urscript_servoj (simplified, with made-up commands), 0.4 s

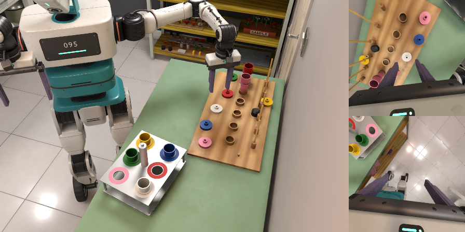R joints 131 41 -95 113 -53 98 -107, 341 -151 317, 0 0 -100, 0 -100 0, 128. L joints 91 112 -82 112 93 -98 2, 247 556 149, 0 -1 -100, 4 -100 1, 60. Torso joints 399. Base. Camera 1232 155 1055, -68 14 -72, 21 98 -1
right: servoj([2.2781, 0.7125, -1.6627, 1.9675, -0.9325, 1.7065, -1.8674])
right: rq_move(0)
left: servoj([1.5848, 1.9604, -1.4337, 1.9491, 1.6293, -1.7115, 0.0340])
left: rq_move(135)
set_torso([0.399])
set_base([0.000, 0.000, 0.0000])

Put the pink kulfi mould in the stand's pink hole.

left: servoj([1.5814, 2.0554, -1.4422, 1.7171, 1.5867, -1.7056, -0.2878])
set_base([0.000, 0.000, -0.0002])
